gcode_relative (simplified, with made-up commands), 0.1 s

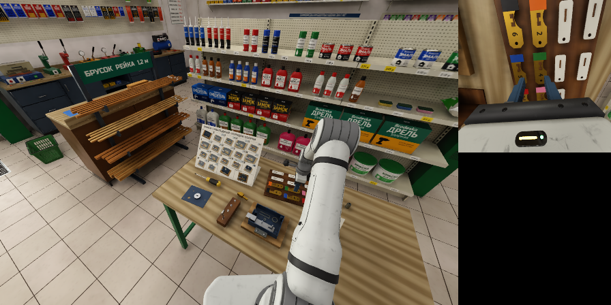R 603 -245 77, 1 0 -100, 93 -37 0, 40. Base. Camera 9 147 824, 77 -2 -64, -3 -100 0

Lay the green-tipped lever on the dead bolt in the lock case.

G91 G1 X0.4 Y-1.8 Z-4.5
